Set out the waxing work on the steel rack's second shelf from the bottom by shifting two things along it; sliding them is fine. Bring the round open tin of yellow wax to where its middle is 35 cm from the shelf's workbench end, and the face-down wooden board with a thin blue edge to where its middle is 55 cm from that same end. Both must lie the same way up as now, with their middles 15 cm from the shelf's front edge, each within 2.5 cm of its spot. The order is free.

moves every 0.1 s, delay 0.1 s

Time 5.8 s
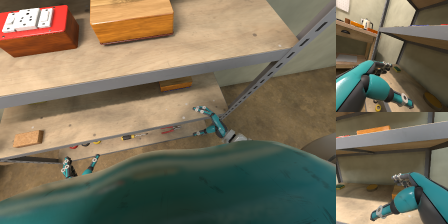C568 R520598282411543517503469595063t510492581i514569582m503570583r492570580l481569568e573563220 L440600256486524596598513511063t510508581i514431582m503430583r492430580l481431568e438565194 E488567

hold
R500501499 L500501500
R500505499e500505500 L500505499e500505500
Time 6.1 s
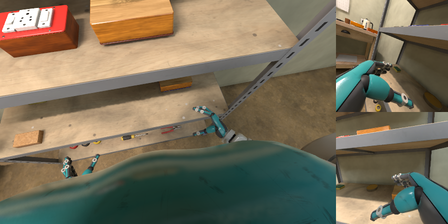C568 R520598282411543517503469595063t510492581i514569582m503570583r492570580l481569568e573563220 L440600256486524596598513511063t510508581i514431582m503430583r492430580l481431568e438565194 E488567

R500510500e500510500 L500510499e500510500
R500514500e500515500 L500514500e499515501
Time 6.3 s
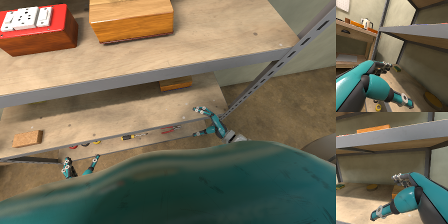C568 R520598282411543517503469595063t510492581i514569582m503570583r492570580l481569568e573563220 L440600255486524596598513511063t510508581i514431582m503430583r492430580l481431568e438564194 E488567

R500519500e500518500 L500519500e499518501
R500523499e499521501 L500523499e501521502
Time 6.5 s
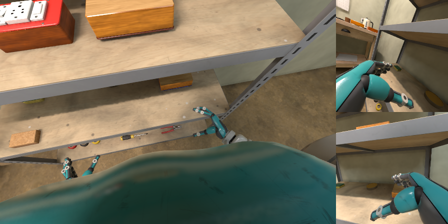C568 R521598281411543517503469595063t510492581i514569582m503570583r492570580l481569568e573563219 L440600255486524596598513511063t510508581i514431582m503430583r492430580l481431568e438565193 E488567

R500527499e497523501 L500527499e502523502
R500526499e497523501 L500526499e502523502
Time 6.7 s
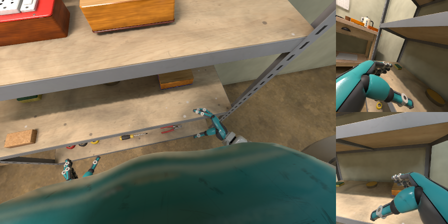C568 R521599280411543517503469595063t510492581i514569582m503570583r492570580l481569568e572562219 L440601254486524596598513511063t510508581i514431582m503430583r492430580l481431568e438563193 E488567

R500522500e499521501 L500522500e500521501
R500520500e500519501 L500520500e499520501
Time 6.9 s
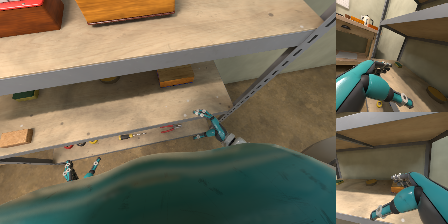C568 R521600279411543517503469595063t510492581i514569582m503570583r492570580l481569568e572563218 L440602253486524596598513511063t510508581i514431582m503430583r492430580l481431568e439565193 E488567

R500520499e500519501 L500521499e499519501
R500520499e499519500 L500520499e499519501
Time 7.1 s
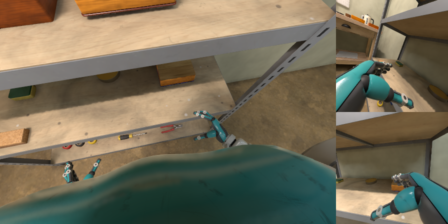C568 R521600279411543517503469595063t510492581i514569582m503570583r492570580l481569568e572562218 L441602253486524596598513511063t510508581i514431582m503430583r492430580l481431568e439564192 E488567

R500520499e499519500 L500520499e500519501
R500519500e499519500 L500519499e500519501
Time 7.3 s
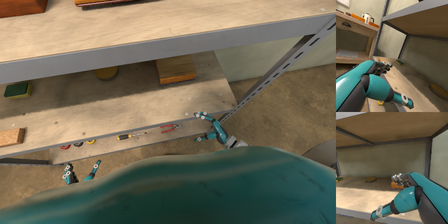C568 R521600277411543517503469595063t510492581i514569582m503570583r492570580l481569568e572563217 L441602251486524596598513511063t510508581i514431582m503430583r492430580l481431568e439564192 E488567

R500520500e499519501 L500520500e500519501
R500520499e499519501 L500520500e500519501
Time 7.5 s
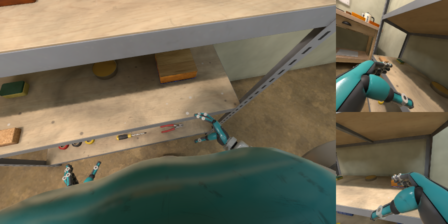C568 R521600277411543517503469595063t510492581i514569582m503570583r492570580l481569568e572563216 L441602251486524596598513511063t510508581i514431582m503430583r492430580l481431568e439564191 E488567

R500519499e500518500 L500519499e499518501
R500519499e500518500 L500519499e499519501
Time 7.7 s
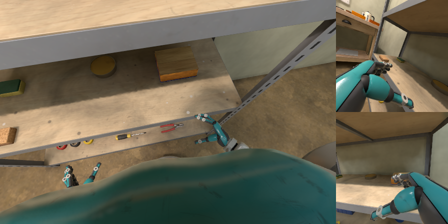C568 R522600276411543517503469595063t510492581i514569582m503570583r492570580l481569568e572562215 L441602250486524596598513511063t510508581i514431582m503430583r492430580l481431568e439564190 E488567

R500520499e499519500 L500520499e499519502
R500520499e499519501 L500521499e500519502
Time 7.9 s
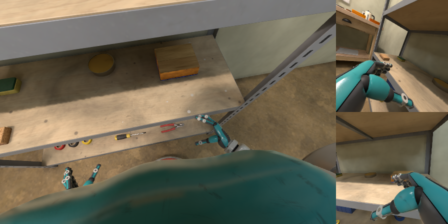C568 R522599275411543517503469595063t510492581i514569582m503570583r492570580l481569568e572562214 L441602249486524596598513511063t510508581i514431582m503430583r492430580l481431568e439563190 E488567

R500520500e499519501 L500520500e500519501
R500520500e499519501 L500520500e500519501
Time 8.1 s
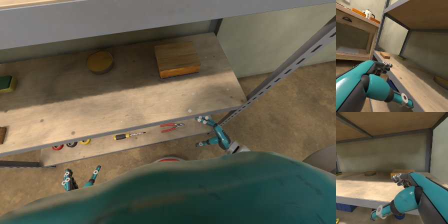C568 R522600274411543517503469595063t510492581i514569582m503570583r492570580l481569568e572560214 L441602248486524596598513511063t510508581i514431582m503430583r492430580l481431568e440562189 E488567

R500519499e499518500 L500519499e499518501
R500519499e499518500 L500519499e499518502
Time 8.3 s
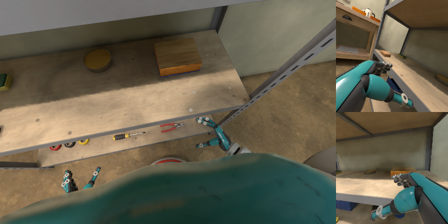C568 R522599273411543517503469595063t510492581i514569582m503570583r492570580l481569568e572561212 L442601247486524596598513511063t510508581i514431582m503430583r492430580l481431568e440563188 E488567

R500518499e499518500 L500518499e499518502
R500518500e500518501 L500518500e499518501
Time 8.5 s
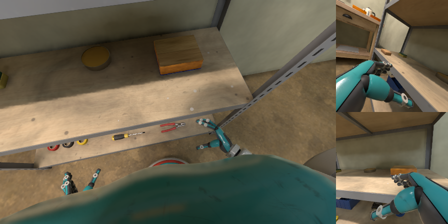C568 R522599272411543517503469595063t510492581i514569582m503570583r492570580l481569568e572560211 L442601246486524596598513511063t510508581i514431582m503430583r492430580l481431568e440562188 E488567

R500516500e501517500 L500516500e498518501
R500512500e501513500 L501512499e497514501
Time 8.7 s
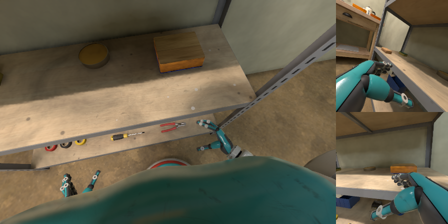C568 R523598271411543517503469595063t510492581i514569582m503570583r492570580l481569568e572559210 L442600244486524596598513511063t510508581i514431582m503430583r492430580l481431568e440561187 E488567

R500507499e500508500 L500507499e499508501
hold
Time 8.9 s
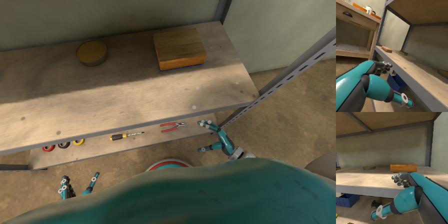C568 R523597270411543517503469595063t510492581i514569582m503570583r492570580l481569568e573558210 L442599244486524596598513511063t510508581i514431582m503430583r492430580l481431568e439561186 E488567

hold
hold
E511494
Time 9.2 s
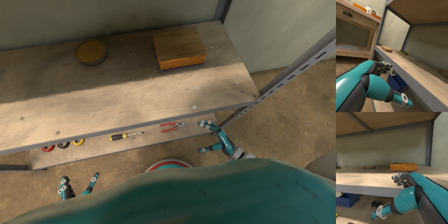C568 R523597270411543517503469595063t510492581i514569582m503570583r492570580l481569568e572559210 L442599244486524596598513511063t510508581i514431582m503430583r492430580l481431568e439561186 E488567

E532483
E552473
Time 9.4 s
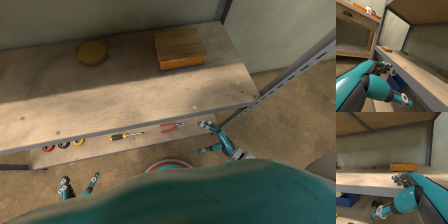C567 R523597270411543518504469595063t510492581i514569582m503570583r492570580l481569568e572559209 L442599244487524596599513510063t510508581i514431582m503430583r492430580l481431568e439561187 E489567

E555472
E538480
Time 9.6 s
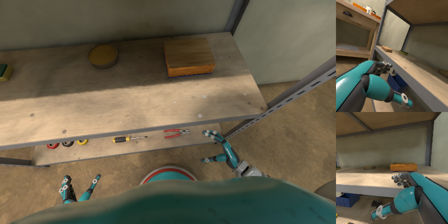C564 R527598266413543526514469594063t510492581i514569582m503570583r492570580l481569568e569560201 L444600249496524597599513501063t510508581i514431582m503430583r492430580l481431568e435562192 E494564

hold
hold
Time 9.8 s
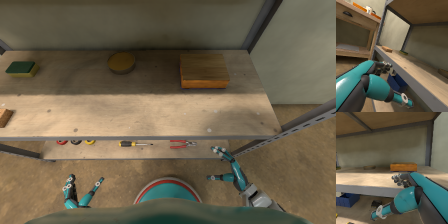C561 R530599262417543536524469592063t510492581i514569582m503570583r492570580l481569568e565561193 L446601254507524597599513490063t510508581i514431582m503430583r492430580l481431568e430563198 E501561

hold
hold
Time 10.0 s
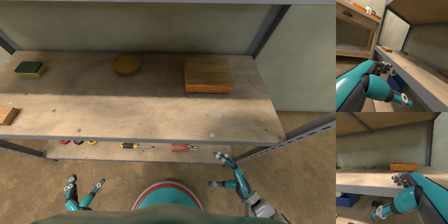C560 R531599261418543538526469592063t510492581i514569582m503570583r492570580l481569568e564561191 L446601255509524597598513487063t510508581i514431582m503430583r492430580l481431568e430563200 E502560

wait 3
Lt510494502i501494498m500497500r500499500
Lt529475499i504487493m500488498r499494498l499498499
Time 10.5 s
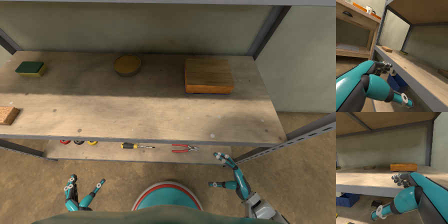C560 R531599261418543538526469592063t510492581i514569582m503570583r492570580l481569568e564561191 L446601255509524597598513487063t512507582i514430582m503430583r492430580l481431568e430563200 E502560

Lt537454487i507478485m501475490r497484492l494494496
Lt525443476i507479484m501474486r495478486l490490492
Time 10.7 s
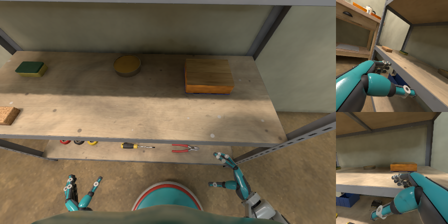C560 R531599261418543538526469592063t510492581i514569582m503570583r492570580l481569568e564561191 L446601255509524597598513487058t537487581i517419577m503417580r491423578l480429566e430563200 E502560

Lt509456477i505486487m501479484r494481486l490491491
Li503493492r496488489l492493491
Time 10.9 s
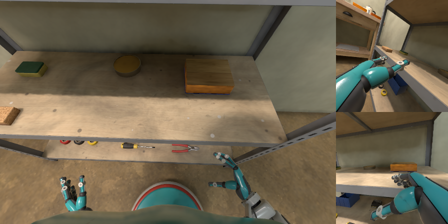C560 R531599261418543538526469592063t510492581i514569582m503570583r492570580l481569568e564561191 L446601255509524597598513487042t551458567i521409568m503404572r488411570l474424562e430563200 E502560

Lt495491495i501496495r498495494l495495493
Ll497497495
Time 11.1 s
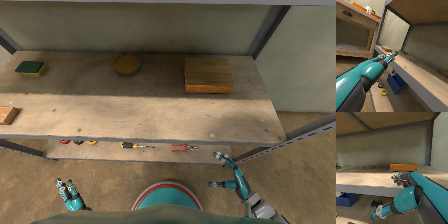C560 R531599261418543538526469592063t510492581i514569582m503570583r492570580l481569568e564561191 L446601255509524597598513487033t547444558i523405563m504397565r485403563l469420557e430563200 E502560

hold
Lt500499499e510499489
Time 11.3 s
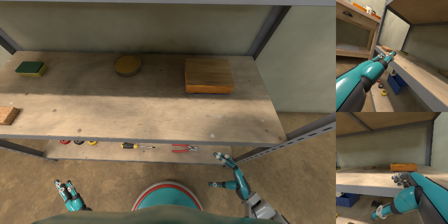C560 R531599261418543538526469592063t510492581i514569582m503570583r492570580l481569568e564561191 L446601255509524597598513487033t545443558i522404562m504397565r485404564l468419556e430563200 E502560

L501500500e519497479
Le525496477
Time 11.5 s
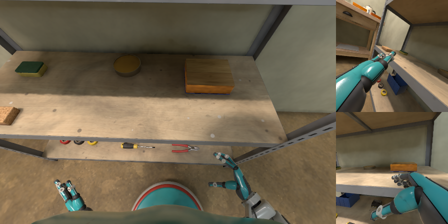C560 R531599261418543538526469592063t510492581i514569582m503570583r492570580l481569568e564560191 L446601255509524597598513487032t546442557i522404562m504397565r485404564l468420556e434562195 E502560

L500499499e527495479
Le529496482
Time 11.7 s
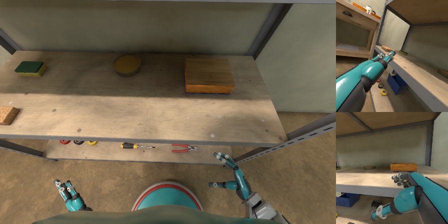C560 R531599261418543538526469592063t510492581i514569582m503570583r492570580l481569568e564561191 L446601255509524597598513487032t546442557i522404562m504397565r485404564l468420556e436562193 E502560

Li500501501m500502503r500499499l500500499e530497485
R502499506500501498500 L500499503500501502500i499507508m500509510r501506506l501505505e522500492
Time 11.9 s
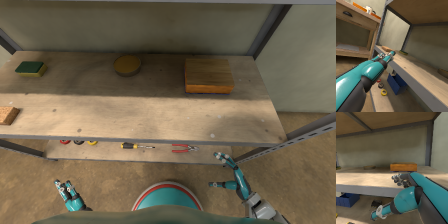C560 R531599261418543538526469592063t510492581i514569582m503570583r492570580l481569568e564561191 L446601255509524597598513487032t546442557i522404562m504397565r485404564l468420556e446560187 E502560

R504499514500502496500 L501498508499503505500m500508509e509503499
R506499525500503493500 L501497516499505508500i499507507m500507507r501507506l501504503
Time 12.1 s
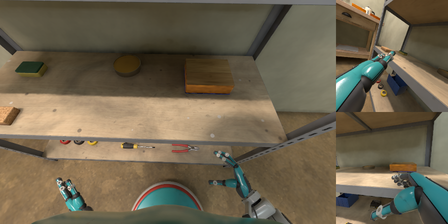C560 R531599263419544538526469591063t510492581i514569582m503570583r492570580l481569568e564561191 L446601256510525596598515486028t546442557i522407566m504401571r486407567l469423560e448560187 E502560

R508498536500504490500 L502497523498506512500i499507505m500509506r501511508l501503502
R511495543499504488500 L503497527498508514500i499508506m500510506r501513508l501503502
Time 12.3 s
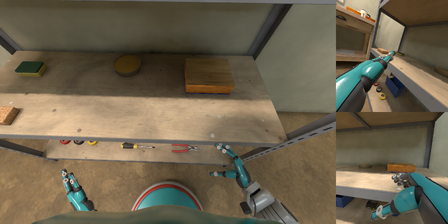C560 R533599269423549540526467591063t510492581i514569582m503570583r492570580l481569568e566563194 L447600260512527596596522482023t546442557i521412570m504405574r486411571l470426563e448562188 E502560

R513493547499504487500 L503497529497509515500i499510506m500511506r501507504l501504502
R514492548499504486500 L502497530497509516500i499507504m500507504r501505503l501504502
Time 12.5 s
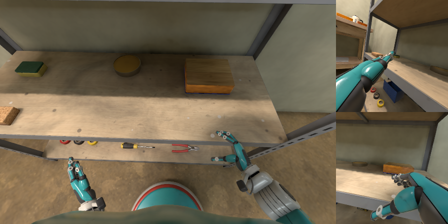C560 R536598282430558542526465590063t510492581i514569582m503570583r492570580l481569568e573566205 L448600268515531594590535474016t546442557i521418575m504414580r487421577l471430566e447566191 E502560

R514490548498504486500 L502496530497509516500i500502501m500501501r500501501l500502500
R516487548498504486500 L502496530497509516500t499500500i500503501m500505502r500505502l499496496
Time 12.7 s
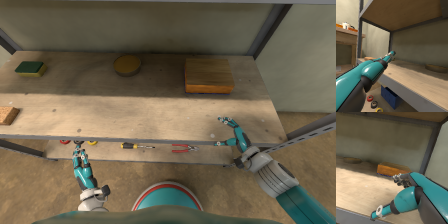C560 R540596293438566543524464590063t510492581i514569582m503570583r492570580l481569568e578565215 L448599275518535592583544467012t546442557i520422577m504417581r487422578l472434568e446569194 E502560

R518486547497504486500 L502496529497508516500i499508503m500510504r501509503l500498498
R519485546497503485500 L502496529497508516500t498499500i498512504m500515505r502513504l501502500
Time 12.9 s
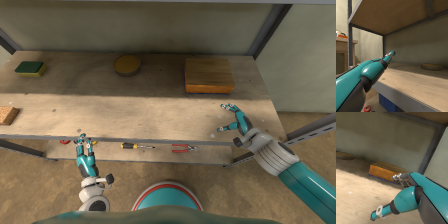C560 R544594303446573543523464590063t510492581i514569582m503570583r492570580l481569568e582562226 L449599281519540590575553461009t545442557i520425578m504421583r488426579l471432567e446572198 E502560

R521483545497502485500 L502495529496509516500t497498499i498511503m500514504r502513503l501503500
R522482544497502486500 L502495529496509516500t501501500i501495498m500492497r499493497l500500499
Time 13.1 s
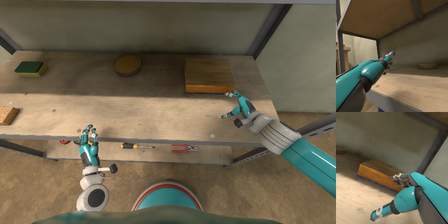C560 R548591313455579541520464591063t510492581i514569582m503570583r492570580l481569568e584557235 L450598288519545587565561455000t544441557i519433580m504431586r489435582l472435569e446574201 E502560

R523482544497502486500 L503495528496509516500
R524483544497501486500 L503495528496508516500i501491497l499500499
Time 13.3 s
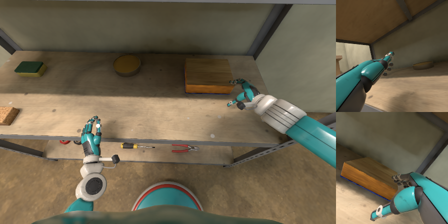C560 R553588320462583540519464592063t510492581i514569582m503570583r492570580l481569568e585555240 L450597292519548585557565450004t544441556i519429579m504426585r488431581l472434568e446576203 E502560

R524485543496501486500 L503496529496508516500l500501500
R522491541496501486500 L503496529495508516500r500499500
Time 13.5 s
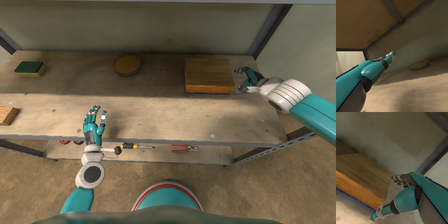C560 R560585331474589537515466593063t510492581i514569582m503570583r492570580l481569568e582550251 L451596300518554582543571444011t545442557i520424577m504418582r487424578l472435567e449580210 E502560

R519499538497500486500 L504497529495507516500
R514504530498500489500 L506498529494507516500
